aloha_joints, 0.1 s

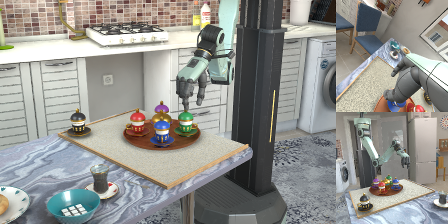R joints -42 22 112 -17 -99 20, 541 357 204, 2 0 -100, 97 24 2, 30, tips 19 22 149, 20 90 150, 7 52 89, -13 49 79. Torso joints 616. Base. Camera 1379 1518 671, -50 -80 -33, -85 53 0
[-0.732, 0.382, 1.954, -0.298, -1.722, 0.347, 0.26, 0.019, 0.022, 0.149, 0.020, 0.090, 0.150, 0.007, 0.052, 0.089, -0.013, 0.049, 0.079, 0.616, 0.000, 0.000, 0.000]

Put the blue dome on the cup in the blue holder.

[-0.762, 0.390, 1.938, -0.311, -1.722, 0.373, 0.26, 0.020, 0.022, 0.148, 0.020, 0.090, 0.150, 0.007, 0.052, 0.089, -0.013, 0.049, 0.079, 0.616, 0.000, 0.000, 0.000]
